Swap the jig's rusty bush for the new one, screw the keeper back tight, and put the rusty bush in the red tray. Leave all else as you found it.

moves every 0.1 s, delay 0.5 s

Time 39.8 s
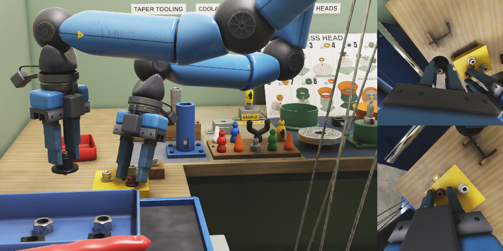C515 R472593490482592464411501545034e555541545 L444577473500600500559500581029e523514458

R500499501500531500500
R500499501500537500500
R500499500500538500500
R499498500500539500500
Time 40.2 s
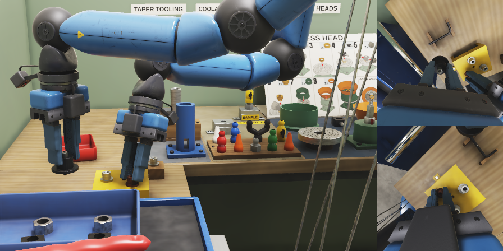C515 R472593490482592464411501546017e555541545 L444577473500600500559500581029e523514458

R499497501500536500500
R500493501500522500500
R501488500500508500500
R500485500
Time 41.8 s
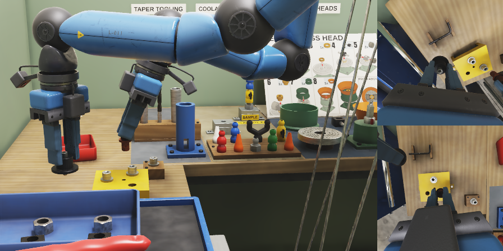C515 R467575507461592492481501598017e558542546 L444577473500600500559500581029e523514458

R497538511500501500500
R500533503
R501523500
R501512499
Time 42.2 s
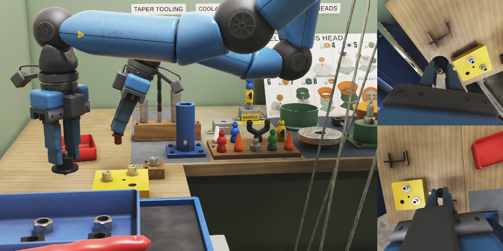C515 R460580531461592493485501599017e560542549 L444577473500600500559500581029e523514458

R501503499
hold
hold
hold
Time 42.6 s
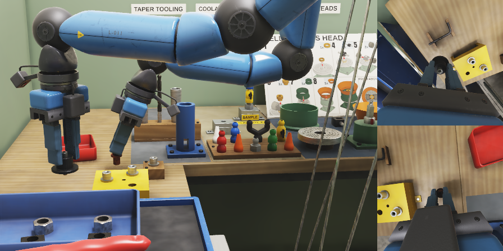C515 R458595536461592494486500599017e561542550 L444577473500600500559500581029e523514458

R500504500
R500509500
R500510500
R501509500
R501505500
R501502500501500500520
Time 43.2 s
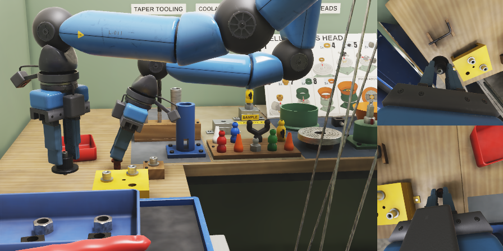C515 R459596536461592494486500599017e561542550 L444577473500600500559500581029e523514458

hold
R500501500500500500500
hold
hold
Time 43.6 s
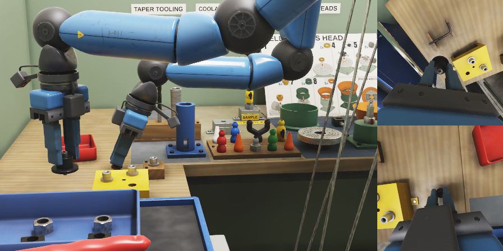C515 R458601536460592494486500599017e561542550 L444577473500600500559500581029e523514458

hold
R501498500
R502491500
R503483501
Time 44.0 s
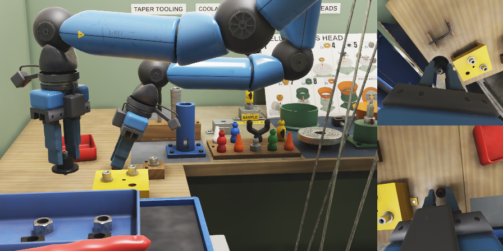C515 R459601536460592495486500599035e561542550 L444577473500600500559500581029e523514458

R506475501
R513470501
R527473503
R539479505500499500500
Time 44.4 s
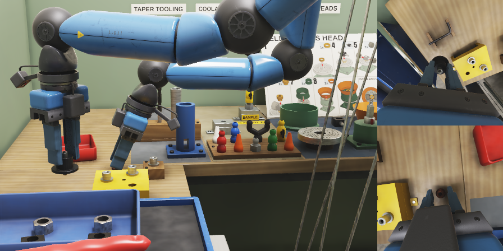C515 R458601536460592495486500599037e561542550 L444577473500600500559500581029e523514458

R546484505
R545490505
R531506503
R514520501
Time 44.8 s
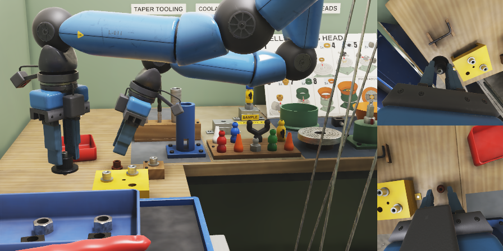C515 R462591536460592495486500599037e564542550 L444577473500600500559500581029e523514458

R502522500
R498518500
R498510500
hold
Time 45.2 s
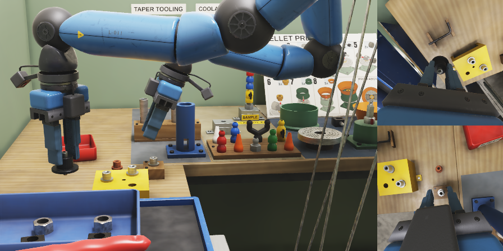C515 R480584538460591494485500599037e582541553 L444577473500600500559500581029e523514458

hold
hold
hold
hold
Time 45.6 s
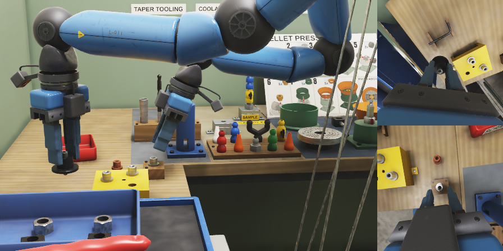C515 R483592538460592494485500599037e585540554 L444577473500600500559500581029e523514458

R498504499500499500500
R496508499
R495510499
R495511498
